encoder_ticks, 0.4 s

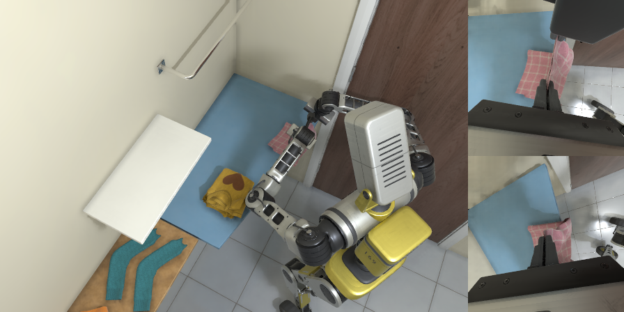R joints 58 41 -55 103 54 -96 -63, 509 -204 133, 31 -2 -95, -89 -36 -28, 2. L joints 56 3 -66 90 37 -81 0, 480 -115 112, 41 -34 -85, -89 -36 -29, 2. Torso joints 416. Base. Camera -137 633 1554, 42 -29 -86, -57 -82 0
2708,2511,1426,3215,2662,953,1335,2,2689,2080,1294,3071,2466,1127,2053,2,416,0,0,2048

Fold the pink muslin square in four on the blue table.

2725,2456,1399,3120,2650,952,1308,0,2679,2086,1313,3009,2508,1170,2005,0,416,0,0,2048
